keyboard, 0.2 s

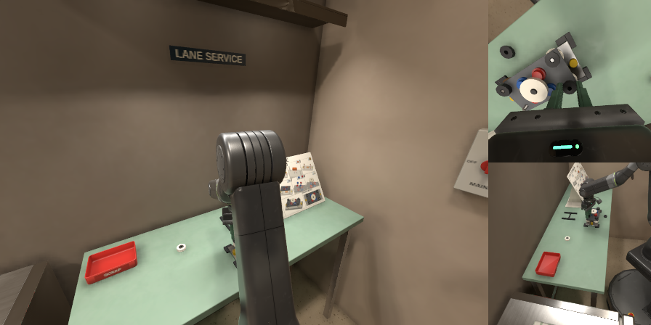R -27 539 607, 0 100 0, -99 0 -11, 26. Base. Camera 606, 0 35 94, 100 0 0

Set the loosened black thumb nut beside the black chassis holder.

> a1 r5 e5 x25
